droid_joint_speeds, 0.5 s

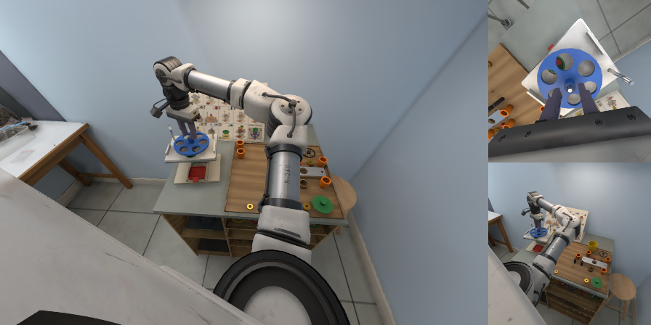R joints -7 105 -86 82 -76 96 -88, 614 435 1006, 0 0 -100, 3 100 0, 33. Torso joints 610. Base. Camera 242 33 1400, 61 28 -74, 41 -91 0

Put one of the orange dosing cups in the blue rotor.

[0.20, 0.11, 0.12, -0.12, 0.08, 0.17, -0.28, 0.70, 0.000, 0.000, 0.000, 0.000]
